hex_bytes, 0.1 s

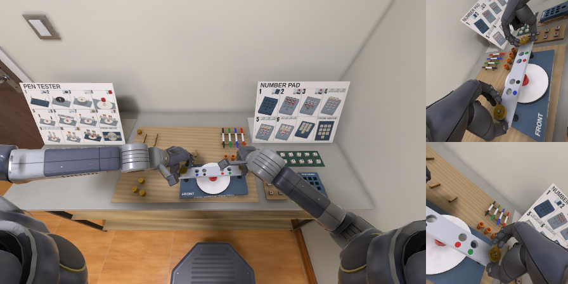R 113 555 314, 0 100 0, -2 0 100, 38, tips 15 20 124, 24 73 125, 6 73 126, -10 40 63, -22 39 57. L -115 555 301, 0 100 0, -63 0 -78, 39, tips 15 -20 125, 24 -73 126, 6 -73 126, -10 -40 64, -22 -39 58. Base. Head 0 52. Camera 674, 0 79 62, 100 0 0

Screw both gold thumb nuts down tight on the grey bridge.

8008008008047FD7089A58008008007F47FF8008008008008007FF80F8008008008008008007FF8047099A78008008008008008008008008008008018107FF7FB80D800800800800800
